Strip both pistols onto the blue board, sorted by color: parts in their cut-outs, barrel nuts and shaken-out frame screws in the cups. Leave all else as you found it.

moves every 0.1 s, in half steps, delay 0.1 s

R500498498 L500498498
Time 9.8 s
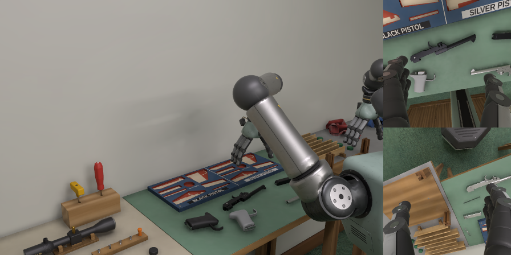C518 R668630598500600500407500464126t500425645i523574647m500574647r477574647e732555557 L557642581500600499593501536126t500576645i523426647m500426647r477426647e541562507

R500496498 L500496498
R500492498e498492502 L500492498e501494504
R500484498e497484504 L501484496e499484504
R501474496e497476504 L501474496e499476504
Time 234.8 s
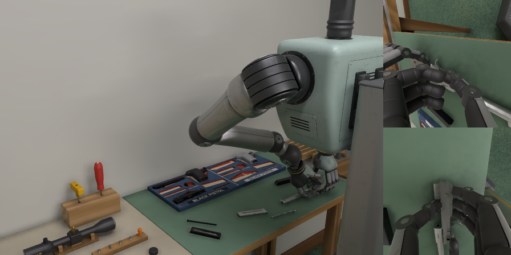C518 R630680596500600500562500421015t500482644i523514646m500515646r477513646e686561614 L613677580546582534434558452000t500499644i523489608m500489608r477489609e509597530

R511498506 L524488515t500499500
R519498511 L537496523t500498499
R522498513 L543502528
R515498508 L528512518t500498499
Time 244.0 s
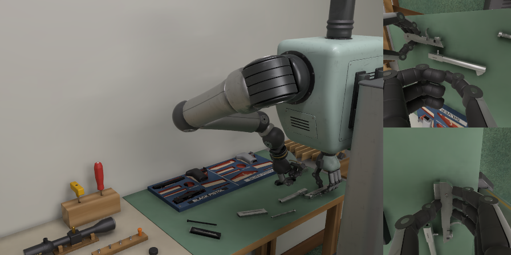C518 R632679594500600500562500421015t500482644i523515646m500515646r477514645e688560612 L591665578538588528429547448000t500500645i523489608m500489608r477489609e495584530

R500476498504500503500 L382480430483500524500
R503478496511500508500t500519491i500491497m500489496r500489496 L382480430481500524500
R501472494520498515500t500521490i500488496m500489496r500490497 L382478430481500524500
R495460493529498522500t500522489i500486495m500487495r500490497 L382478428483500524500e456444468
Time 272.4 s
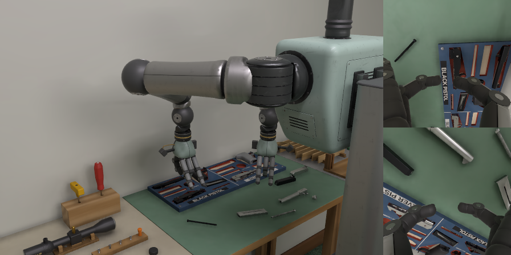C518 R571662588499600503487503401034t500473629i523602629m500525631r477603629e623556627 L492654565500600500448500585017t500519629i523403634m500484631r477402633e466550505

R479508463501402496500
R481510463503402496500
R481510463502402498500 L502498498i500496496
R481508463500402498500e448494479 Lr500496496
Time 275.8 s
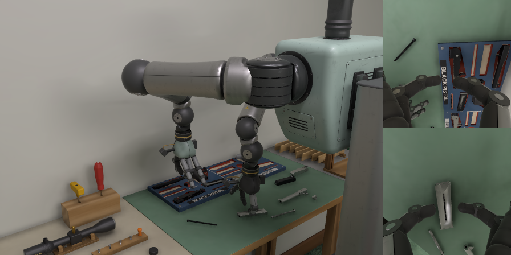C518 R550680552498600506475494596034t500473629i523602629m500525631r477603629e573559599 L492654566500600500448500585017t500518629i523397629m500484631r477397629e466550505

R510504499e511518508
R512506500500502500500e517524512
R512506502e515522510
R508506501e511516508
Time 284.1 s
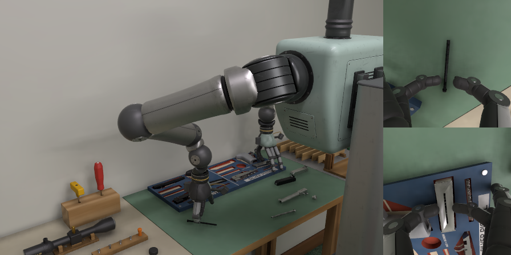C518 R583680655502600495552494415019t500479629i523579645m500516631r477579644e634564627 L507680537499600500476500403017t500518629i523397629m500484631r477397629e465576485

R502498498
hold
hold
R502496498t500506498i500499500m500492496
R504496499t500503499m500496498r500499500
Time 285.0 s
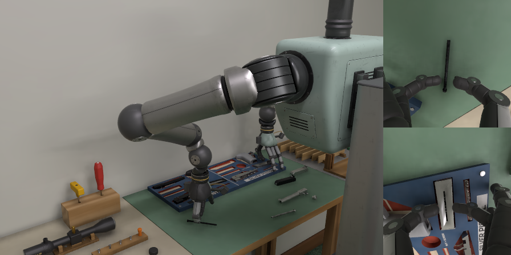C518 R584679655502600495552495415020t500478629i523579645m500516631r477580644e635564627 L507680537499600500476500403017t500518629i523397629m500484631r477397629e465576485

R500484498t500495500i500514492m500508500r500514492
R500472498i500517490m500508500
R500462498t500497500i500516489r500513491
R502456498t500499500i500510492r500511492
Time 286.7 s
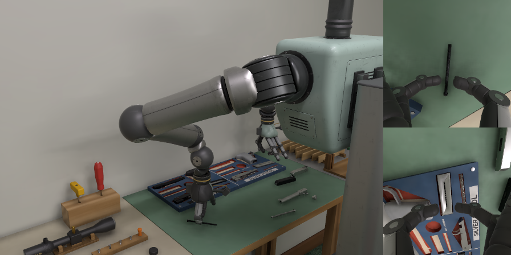C518 R584669655502600495552495415023t500478629i523603629m500519631r477602629e638558628 L508681537499600500476500403017t500518629i523397629m500484631r477397629e466577486

Rt500499499m500498499 L500508498
Rt500502499i500498501m500495498r500498502 L500508500
Rt500501500i500500499m500500499r500501500 L500508500
Rt500501500i500500499m500499500 L500508498
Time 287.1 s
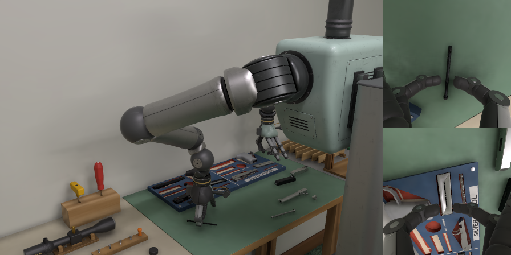C518 R584668655502600495552495415018t500480629i523602630m500516630r477602629e638558628 L508683537499600500476500403017t500518629i523397629m500484631r477397629e466578487

Rt500502500m500502501 L502508498
Ri500501500 L502508498
Ri500500501 L501508496
Ri500501500 L500498498
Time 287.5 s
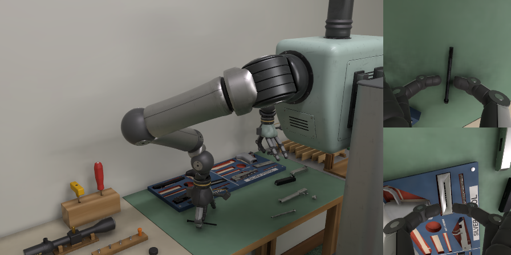C518 R584668655502600495552495415017t500481629i523602629m500515630r477602630e638558628 L509685537499600500476500403017t500518629i523397629m500484631r477397629e467579487

L500498498
hold
hold
Ri500499500
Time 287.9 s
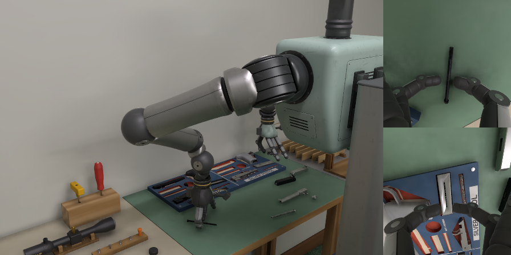C518 R584669655502600495552495415016t500482629i523603629m500516631r477601631e638558628 L509685537499600500476500403017t500518629i523397629m500483630r477397629e467579487

hold
hold
Ri500503497 L501500496
Ri500504496
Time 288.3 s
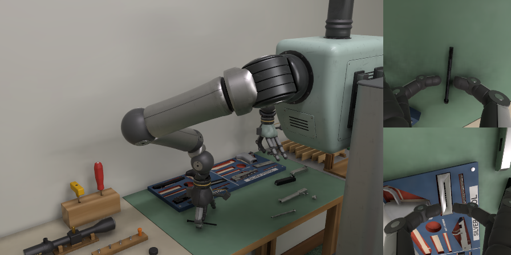C518 R584668655502600495552495415016t500482629i523599632m500516631r477601631e638558628 L509685537499600500476500403017t500518629i523397629m500483630r477397629e467579487

Ri500504496
Ri500504496
Ri500504496
Ri500504496 Lm500501501
hold
L500502498t500496500m500504500
Lt500495500m500505500
Ri500504496 Lm500505500
Lt500496500m500505500
Lm500504500
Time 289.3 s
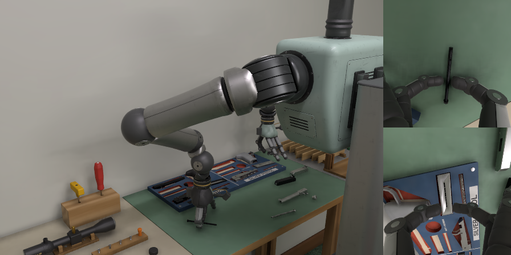C518 R584668655502600495552495415016t500482629i523598633m500516631r477601631e638558628 L509685537499600500476500403009t500515628i523397629m500487630r477397629e467579487

Lt500497501m500504501
Ri500504496 Lt500497501m500504501
Lt500497501m500504501
Lt500496500m500501500
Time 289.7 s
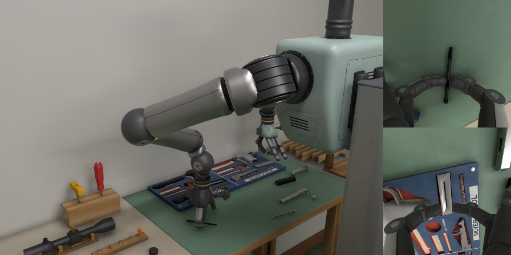C518 R584668655502600495552495415016t500482629i523598633m500516631r477601631e638558628 L508685537499600500476500403002t500512629i523397629m500492630r477397629e467579487

Lt500500499i500501501m500502499r500501501
Ri500504496 Lt500498498i500506505m500505497r500505504
Lt500499498r500506505
Ri500506494 L500498498t500498499i500506505r500506505
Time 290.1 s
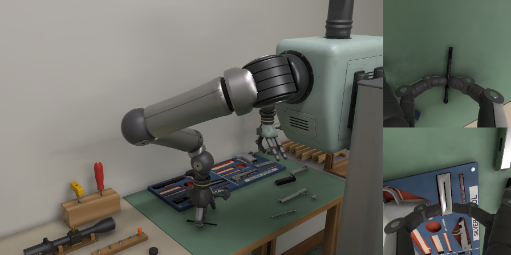C518 R584669655502600495552495415016t500482629i523598633m500516631r477601631e638558628 L509685537499600500476500403000t500511628i523398630m500493630r477398630e467579487

L500492498i500506505r500506505
L500486498i500506505r500506505
Ri500504496 L502482498t500497499i500506505m500505498r500506505
L502476498i500507505m500505497r500507505
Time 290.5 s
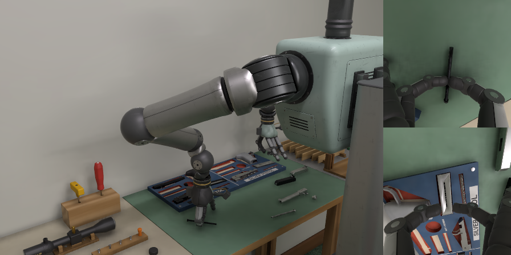C518 R584669655502600495552495415016t500482629i523599632m500516631r477601631e638558628 L508684537500600500476500403000t500511628i523404635m500494630r477404635e466579486

Ri500504496 L500472498500498500500
Ri500504496 L500480498
Ri500504496 L500492498t500496498i500504503m500506497r500504502
Li500505503r500504502
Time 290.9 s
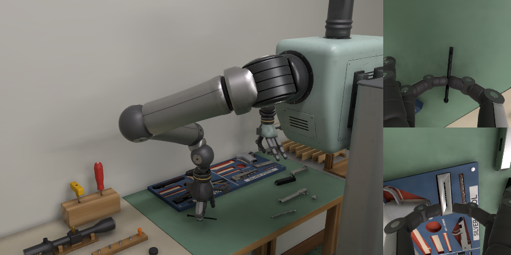C518 R584668655502600495552495415016t500482629i523599633m500516631r477601631e638558628 L509679537500600500477500403000t500511629i523411640m500494630r477411640e466577486

hold
Li500500499r500505503
R500498484i500504496 L500492498i500501500r500505502
R500500466 L500484498i500502501
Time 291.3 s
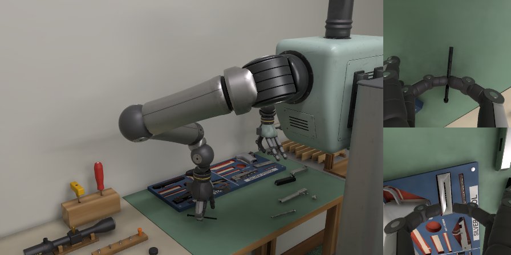C518 R584668655502600495552495415016t500482629i523598633m500516631r477601631e638558628 L509679537500600500477500403000t500510629i523416643m500494631r477415642e466577486

R501500430502502500500 L500468502500504500500i500505503r500503501
R500498389 L495452507500510500500r500503501
R502494365502504500500i500504496 L486448526496534499500e491450535
R501492355502504500500 L476454543494564499500e496438558
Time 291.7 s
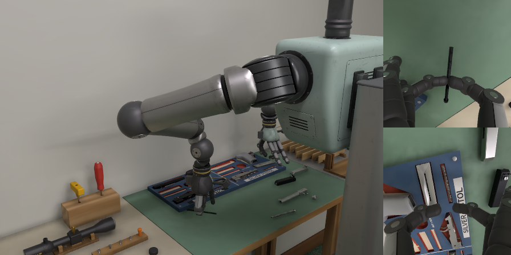C518 R584669640501600496551496414016t500482629i523598633m500516631r477601631e644558628 L508672538500600500473500404000t500510629i523419644m500494631r477420644e465573486

R499492355502504500500 L468464560492584497500e503438567
R499494357502504500500 L465474564491590495500e511442570
R497498354i500504496 L463482568493592493500e517456567
R499502353502502500500 L463490566493592493500e522470561
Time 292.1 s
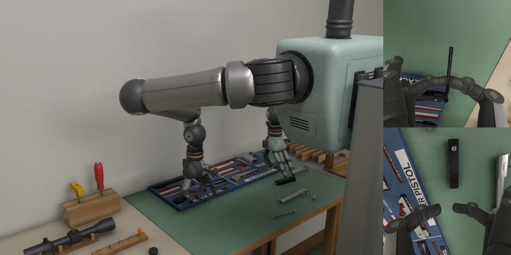C518 R583667609501600498548498412016t500482629i523598633m500516631r477601631e646561627 L502665550501600494426497433000t500510629i523420645m500494631r477422645e465560500

R499506353502504500500 L463498564495592491500e528480564
R499510355502504500500e405538485 L463504564495590489500
R496516358502504500500i500504496e380532476 L463510564495590489500
R496524362502504500500e368536462 L463516564495590489500
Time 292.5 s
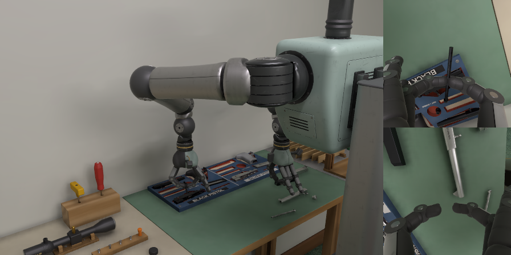C518 R583668577500600499546499411016t500482629i523598634m500516631r477601631e630569626 L494664564502599488400502496000t500510629i523420645m500494631r477422645e471555513

R499536387e385532457 L465524566496592487500
R501544430500502500500e432532463 L468532560496588485500
R503540464e477530479 L473538551498572488500
R504530488i500504497e501520492 L481542538499552492500e572556552
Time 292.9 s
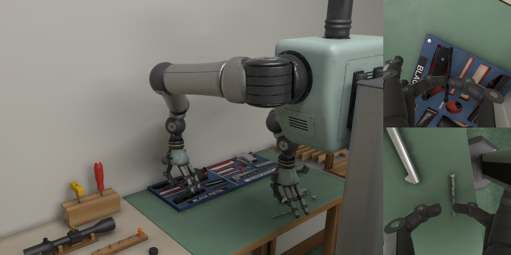C518 R583676554500600500544500410016t500482629i523597634m500516631r477601631e606576617 L486670578504598482420514559000t500510629i523420645m500494631r477422645e484556531

R502516498 L491536523501530496500e554556531
L497526506e532540514
Ri500504496 L498512498
R500498498
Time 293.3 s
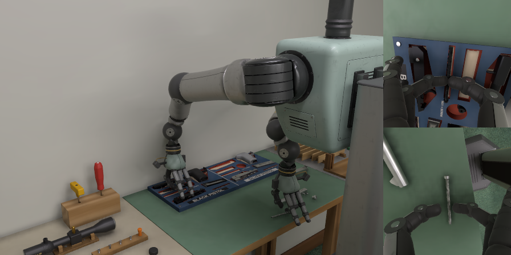C518 R583680552500600500544500410016t500482629i523599632m500516631r477601631e606579615 L483679584504598480438518577000t500510629i523420645m500494631r477422645e495566538

Ri500504497 L501500496
hold
hold
Ri500501499
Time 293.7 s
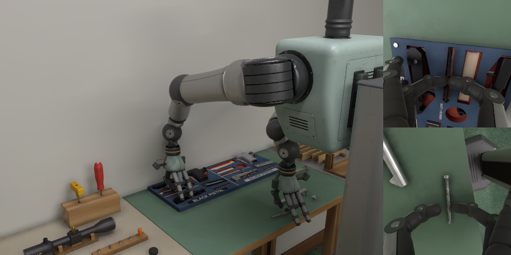C518 R583680552500600500544500410016t500482629i523601630m500516631r477601631e606579616 L483679584503598480438518576000t500510629i523420645m500494631r477422645e496566538

hold
L501496494
hold
hold
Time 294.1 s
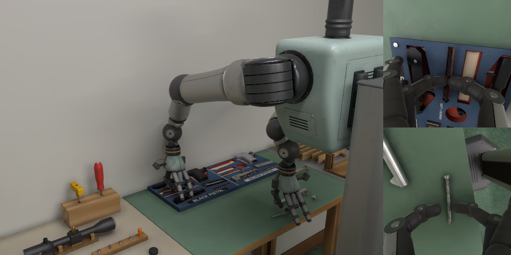C518 R583680552500600500544500410016t500482629i523602629m500516631r477601631e606579616 L483679584503598480438518576000t500510629i523420645m500494631r477422645e495566538

hold
L504504497500502500500
L506508497
L504506497
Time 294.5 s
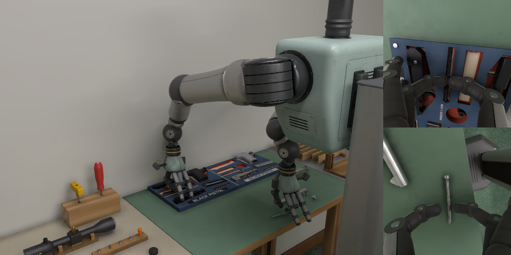C518 R583680552500600500544500410016t500482629i523602629m500516631r477601631e606579616 L483680584503598480439518577000t500510629i523420645m500494631r477422645e495567538

L502500498
L504498501
L508498501
hold
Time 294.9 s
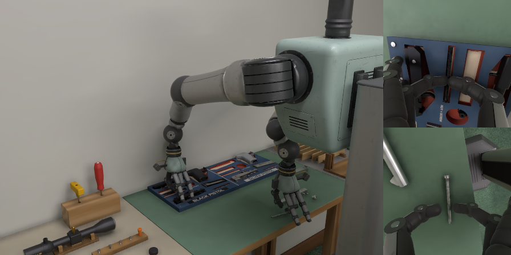C518 R583680552500600500544500410016t500482629i523602629m500516631r477601631e606579616 L484681585503598480439518577000t500510629i523420645m500494631r477422645e496567538

hold
hold
L500496498t500498499m500503498
L500494498t500501500m500501500
L500494498500498500500m500499500
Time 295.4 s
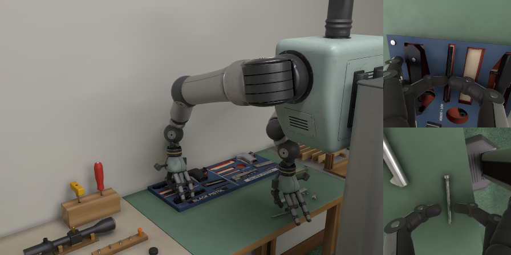C518 R583680552500600500544500410016t500482629i523602629m500516631r477601631e606579616 L484681585503598480439518577000t500510629i523420645m500494631r477422645e497568538

L501494496t500501500
L503494496t500501500m500498500
L503492496t500503500i500496498m500496500r500496498
L503484496t500506500i500488493m500493500r500486492
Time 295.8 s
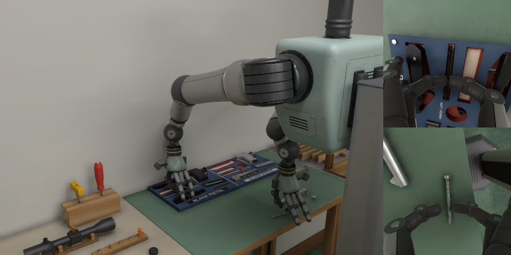C518 R583680552500600500544500410016t500482629i523602629m500516631r477601631e606579616 L484680585503598480438518576001t500511629i523420645m500493631r477422645e497567538

L501474496i500484490m500493500r500483491
L501462496i500485490r500486491
L503456496i500488491m500497500r500489492
L503464494i500495495r500494495
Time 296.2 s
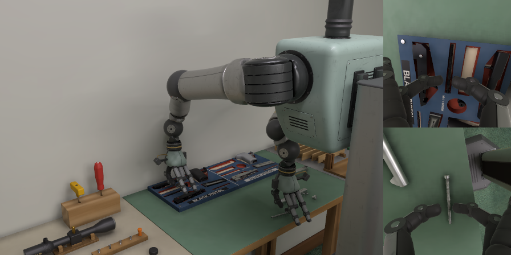C518 R583680552500600500544500410016t500482629i523602629m500516631r477601631e606579616 L484673585503598480438517576013t500517629i523404635m500486631r477404635e494563537

L503478496i500496496r500491492
Li500497497
L502496498r500494494
Lr500496496
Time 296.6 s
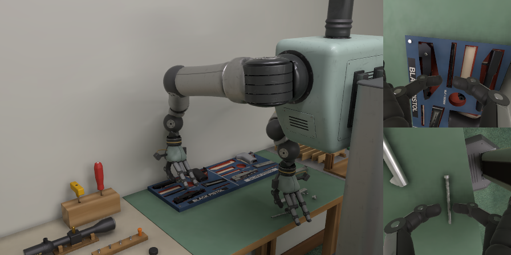C518 R583680552500600500544500410016t500482629i523602629m500516631r477601631e606579616 L484670585503598480438518576015t500517629i523399630m500485631r477400632e491559536

Li500499499r500497498
L501494496
L501482496r500496497
L503470496r500498498
L503464496
